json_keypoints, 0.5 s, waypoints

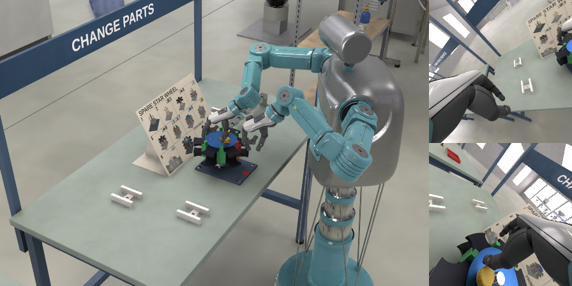R 533 -39 171, 19 2 -98, 98 8 19, 37, tips 22 13 125, 15 86 126, 6 43 74. L 402 301 346, 0 0 -100, -100 0 0, 6, tips 15 -32 124, 16 -62 125, 6 -44 74. Base. Camera 542 1841 1348, -1 -84 -54, -100 0 1
{"right": {"points": [510.6, -41.2, 289.2, 505.5, -41.3, 166.0, 561.3, -36.9, 176.8], "thumb": [22.1, 12.8, 124.8], "index": [15.1, 86.3, 125.8], "middle": [6.5, 43.1, 74.0]}, "left": {"points": [402.4, 300.8, 466.3, 389.1, 300.6, 346.3, 415.0, 300.7, 346.3], "thumb": [15.3, -31.9, 124.3], "index": [15.8, -61.8, 124.9], "middle": [6.2, -43.8, 73.9]}, "base": [0.0, 0.0, 0.000]}

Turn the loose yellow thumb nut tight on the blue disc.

{"right": {"points": [492.1, -54.2, 286.4, 483.0, -55.4, 162.6, 545.1, -44.2, 174.5], "thumb": [9.2, 5.1, 123.5], "index": [15.0, 86.5, 125.8], "middle": [6.5, 43.1, 74.1]}, "left": {"points": [401.7, 300.0, 467.0, 388.6, 299.2, 347.0, 414.8, 299.3, 347.1], "thumb": [15.4, -32.3, 124.3], "index": [15.7, -61.8, 124.9], "middle": [6.3, -43.9, 73.3]}, "base": [-0.2, -0.1, 0.000]}
